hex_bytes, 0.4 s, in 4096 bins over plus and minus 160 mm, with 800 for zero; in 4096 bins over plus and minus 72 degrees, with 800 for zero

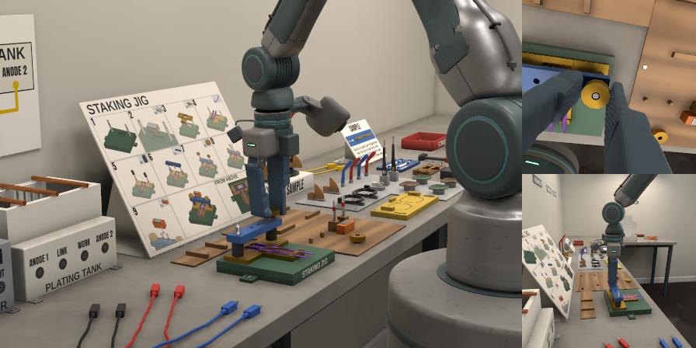R 23 377 1487, 3 100 3, 62 -4 78, 30. Base. Camera 454, 0 21 98, 100 1 0

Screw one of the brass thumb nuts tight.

8298137F97D28136E4891800800800
